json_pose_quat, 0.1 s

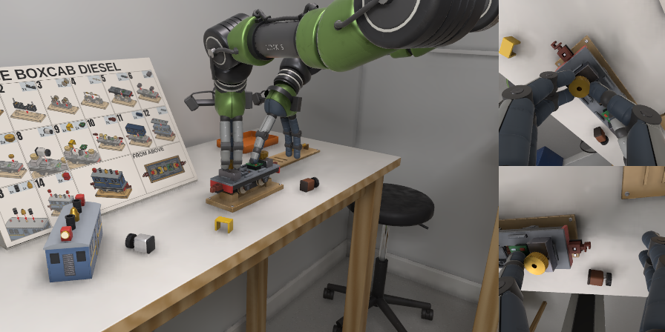R 554 -97 68, 1 14 -99, -2 -99 -14, 126, tips 0 -76 145, 12 74 146, -12 74 146. L 557 55 90, -3 3 -100, 70 -72 -4, 14, tips 0 15 144, 12 -16 146, -12 -15 145. Base. Camera 26 689 351, 58 -75 -31, -79 -61 2
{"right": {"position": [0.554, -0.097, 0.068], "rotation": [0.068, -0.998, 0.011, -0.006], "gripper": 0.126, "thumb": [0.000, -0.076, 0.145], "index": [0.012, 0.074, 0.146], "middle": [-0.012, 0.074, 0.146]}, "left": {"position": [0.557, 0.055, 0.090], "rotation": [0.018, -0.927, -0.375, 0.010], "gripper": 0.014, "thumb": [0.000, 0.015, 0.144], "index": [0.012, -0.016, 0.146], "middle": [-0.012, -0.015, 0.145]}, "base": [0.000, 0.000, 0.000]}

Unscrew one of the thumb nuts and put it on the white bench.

{"right": {"position": [0.552, -0.099, 0.061], "rotation": [0.050, -0.999, 0.012, -0.003], "gripper": 0.118, "thumb": [0.000, -0.063, 0.150], "index": [0.012, 0.074, 0.147], "middle": [-0.012, 0.074, 0.147]}, "left": {"position": [0.558, 0.055, 0.092], "rotation": [0.019, -0.920, -0.391, 0.009], "gripper": 0.000, "thumb": [0.000, 0.003, 0.139], "index": [0.012, -0.005, 0.142], "middle": [-0.012, -0.005, 0.141]}}
